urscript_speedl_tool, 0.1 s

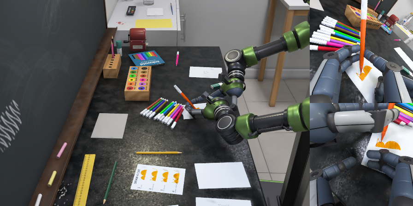R 211 718 1054, -60 61 -52, -53 19 83, 20, tips 0 -19 129, 12 18 131, -12 18 131. L 125 689 1069, -64 30 71, 59 -40 70, 3, tips 0 12 144, 12 -9 145, -12 -8 146. Base. Camera 734, -1 54 84, 100 2 0

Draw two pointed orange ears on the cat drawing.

speedl(in_tool([0.000, 0.000, 0.000, 0.00, 0.00, 0.00]), a=5) # right
rq_move(208) # right
set_thumb([0.000, 0.000, 0.000]) # right
set_index([0.000, 0.000, 0.000]) # right
set_middle([0.000, 0.000, 0.000]) # right
speedl(in_tool([0.011, -0.005, 0.015, 0.00, 0.00, 0.00]), a=5) # left
rq_move(255) # left
set_thumb([0.000, 0.000, 0.000]) # left
set_index([0.000, 0.000, 0.000]) # left
set_middle([0.000, 0.000, 0.000]) # left
set_base([0.000, 0.000, 0.00])
